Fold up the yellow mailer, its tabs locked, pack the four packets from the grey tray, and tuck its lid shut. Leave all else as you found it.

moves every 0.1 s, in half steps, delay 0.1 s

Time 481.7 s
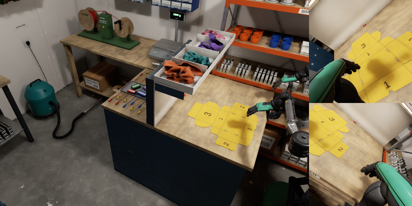C539 R737738590501600499413501550096t515488623i521606624m504606625r487607622l472604602e836658561 L669738521500600500587500450096t515512623i521394624m504394625r487393622l472396602e669694424

B500489496
hold
hold
hold
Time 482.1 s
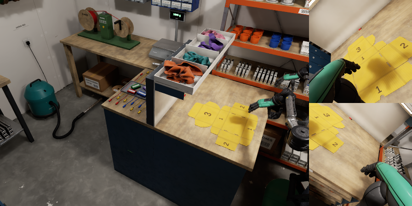C539 R742738595501600499414501551096t515488623i521606624m504606625r487607622l472604602e840658565 L673738528500600500586500449096t515512623i521394624m504394625r487393622l472396602e671694431

hold
hold
hold
hold
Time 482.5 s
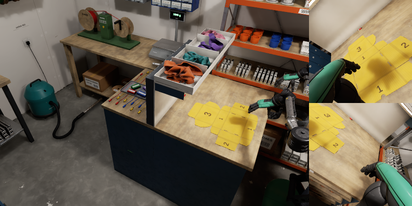C539 R742738595501600499414501551096t515488623i521606624m504606625r487607622l472604602e840658565 L672738527500600500586500449096t515512623i521394624m504394625r487393622l472396602e671694431

hold
hold
Le504522500
Le512556503
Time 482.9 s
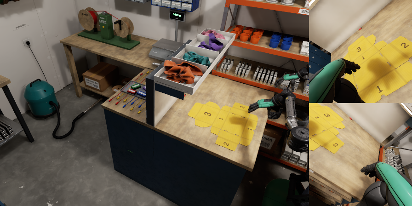C539 R742738595501600499414501551096t515488623i521606624m504606625r487607622l472604602e840658565 L672738527500600500586500449096t515512623i521394624m504394625r487393622l472396602e672696431

Le521578506
L500502500e529582509
L502500500e537580514
Le542578517
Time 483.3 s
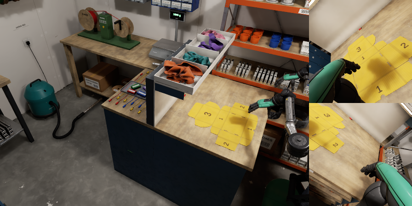C539 R742738595501600499414501551096t515488623i521606624m504606625r487607622l472604602e840658565 L672738527500600500586500449096t515512623i521394624m504394625r487393622l472396602e677713433

Le546574519
Le552570524
Le558564526
L500500500500502502500e563558529
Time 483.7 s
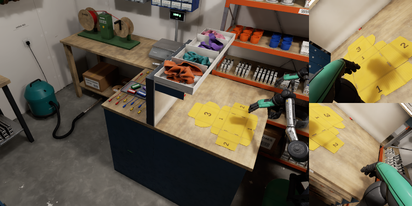C539 R742738595501600499414501551096t515488623i521606624m504606625r487607622l472604602e840658565 L672738527501600500586500449096t515512623i521394624m504394625r487393622l472396602e688728438

Le550540523
hold
L500500500
hold
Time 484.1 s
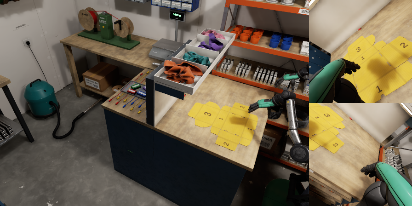C539 R742738595501600499414501551096t515488623i521606624m504606625r487607622l472604602e840658565 L672738527500600500586500448096t515512623i521394624m504394625r487393622l472396602e695733440

hold
hold
Re506520503
Re516538504
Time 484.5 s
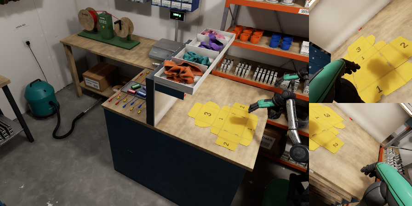C539 R742738595501600499414501551096t515488623i521606624m504606625r487607622l472604602e841660565 L672738527500600500586500448096t515512623i521394624m504394625r487393622l472396602e695733440

Re516546504
Re514544503
R500500500e510540503
Re512536501
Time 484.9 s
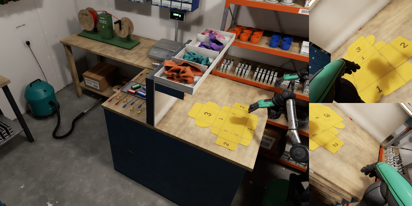C539 R742738595501600499414501551096t515488623i521606624m504606625r487607622l472604602e844669566 L672738527500600500586500448096t515512623i521394624m504394625r487393622l472396602e695733440

Re510538501
Re506530501
Re504526500
Re504530500
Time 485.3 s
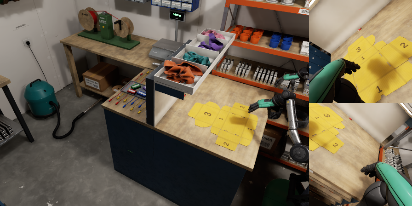C539 R742738595501600499414501551096t515488623i521606624m504606625r487607622l472604602e845676566 L672738527500600500586500448096t515512623i521394624m504394625r487393622l472396602e695733440

Re504532500
Re502530500
Re502528500
Re502528500
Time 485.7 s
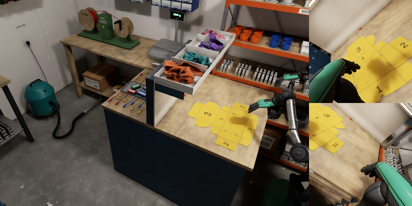C539 R742738595501600499414501551096t515488623i521606624m504606625r487607622l472604602e846682566 L672738527500600500586500448096t515512623i521394624m504394625r487393622l472396602e695733440

Re502526500
Re500528498 Le498502502
R500498500e498532496
Re498530498
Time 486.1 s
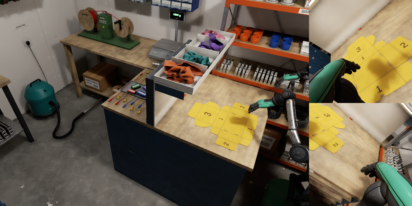C539 R742738595501600499414501551096t515488623i521606624m504606625r487607622l472604602e846688565 L672738527500600500586500448096t515512623i521394624m504394625r487393622l472396602e694733440

Re498528498
Re500532496
Re496536496
R500498500e494540495
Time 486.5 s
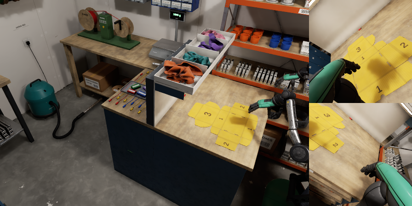C539 R742738595501600499414501551096t515488623i521606624m504606625r487607622l472604602e845695565 L672738527500600500586500448096t515512623i521394624m504394625r487393622l472396602e694733440

Re495544493
R502500500e491546493
Re489550491
Re485552490
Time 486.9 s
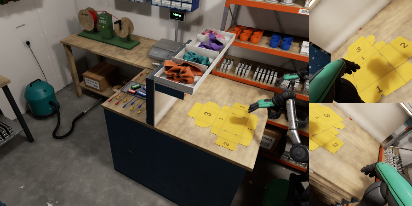C539 R742738595501600499414501551096t515488623i521606624m504606625r487607622l472604602e844705563 L672738527500600500586500448096t515512623i521394624m504394625r487393622l472396602e694733440

R500498500500502500500e481556488
Re475562485
Re473558485
hold
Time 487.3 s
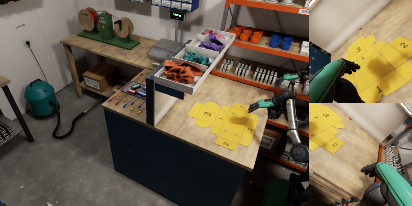C539 R742738595501600499414501551096t515488623i521606624m504606625r487607622l472604602e839717560 L672738527500600500586500448096t515512623i521394624m504394625r487393622l472396602e695733440

R500500500
hold
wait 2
Lt511493502i501495498m500498500
Lt543468499i502485493m500490498r499495498l499499499
